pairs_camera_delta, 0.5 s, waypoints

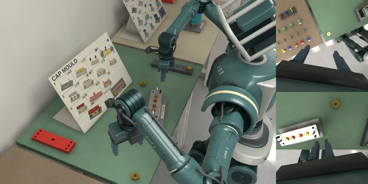R 121 -70 1417, -2 74 68, 19 -66 73, 18. L -32 168 923, -6 67 74, 87 -33 36, 76. Base. Camera 1046, 1 -74 -68

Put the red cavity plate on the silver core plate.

R: position x=+46 y=-117 z=+35 rotation rx=-0.3 ry=+8.1 rz=+6.7 | L: position x=-107 y=-23 z=+84 rotation rx=+6.7 ry=-12.2 rz=-4.4 | base forward=+0 left=+0 turn_left=+0.0
